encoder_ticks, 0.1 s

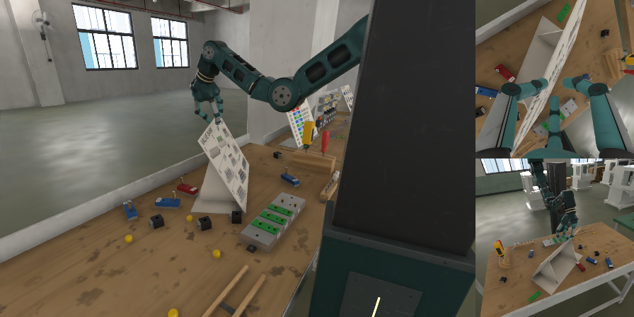R joints -82 45 77 -3 -88 147, 218 549 288, 38 -8 -92, 26 -95 19, 30, tips 0 -22 153, 21 12 153, -20 12 152. Torso joints 840. Base. Camera -572 125 493, 85 36 -38, 39 -92 1
1113,2556,2927,2015,1047,3724,30,0,-22,153,21,12,153,-20,12,152,840,0,0,2048

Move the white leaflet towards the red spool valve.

1105,2573,2937,2010,1018,3730,29,0,-22,152,21,12,153,-20,11,152,840,0,0,2048
